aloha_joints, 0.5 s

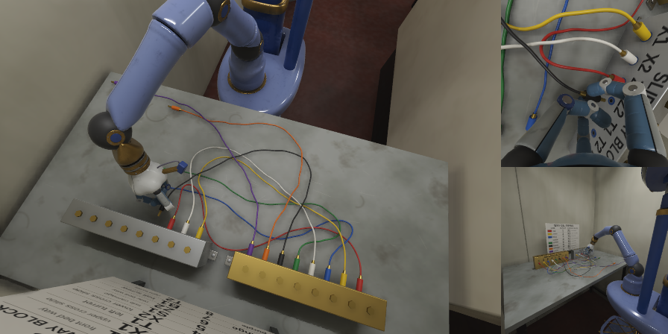R joints 4 32 -15 80 34 59 -28, 644 -47 52, 31 29 -91, 95 -9 29, 20, tips 0 28 100, 12 5 132, -12 4 132. Torso joints 397. Base. Camera 701 199 676, -34 -9 -94, -30 96 2
[0.063, 0.560, -0.258, 1.401, 0.600, 1.038, -0.496, 0.14, 0.000, 0.028, 0.100, 0.012, 0.005, 0.132, -0.012, 0.004, 0.132, 0.397, 0.000, 0.000, 0.000]

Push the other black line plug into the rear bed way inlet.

[0.069, 0.576, -0.252, 1.388, 0.611, 1.030, -0.502, 0.04, 0.000, 0.028, 0.100, 0.005, 0.004, 0.128, -0.004, 0.004, 0.127, 0.397, 0.000, 0.000, 0.000]
